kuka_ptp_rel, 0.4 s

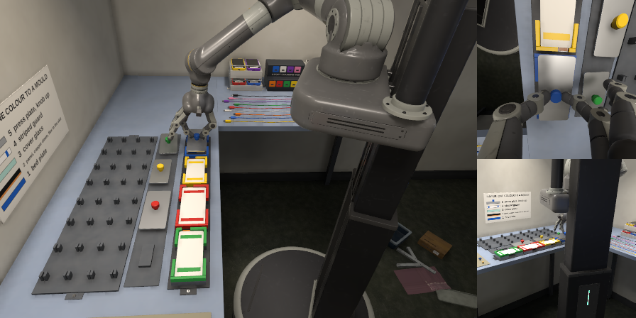R joints 66 84 58 109 99 -62 -142, 537 -137 77, 8 3 -100, 92 38 9, 18, tips 0 -23 175, 30 95 177, 0 19 178, -30 95 177. Torso joints 988. Base. Camera 82 784 712, 24 -77 -59, -95 -32 4

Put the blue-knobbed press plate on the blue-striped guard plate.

PTP_REL {A1 0.11, A2 0.77, A3 -0.60, A4 -1.24, A5 -0.40, A6 0.60, A7 -1.26}
GRIP(3.8)
